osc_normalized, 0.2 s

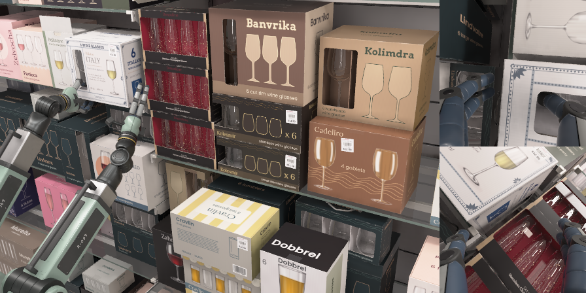R 635 -69 1395, 79 34 52, -23 -61 76, 126, tips 0 -75 146, 12 74 147, -12 74 147. L 662 220 1369, 95 29 -15, 14 4 99, 52, tips 0 35 145, 12 -34 147, -12 -34 147. Camera -519 -1190 1924, 75 52 -41, 55 -83 -5

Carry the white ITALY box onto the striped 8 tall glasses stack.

[0.035, 0.065, -0.005, 0.000, 0.000, 0.000, -1.00, 0.000, 0.000, 0.000, 0.000, 0.000, 0.000, 0.000, 0.000, 0.000, 0.021, 0.017, 0.002, 0.011, -0.023, 0.026, 0.30, 0.000, -0.017, 0.000, 0.000, 0.016, 0.000, 0.000, 0.016, 0.000]
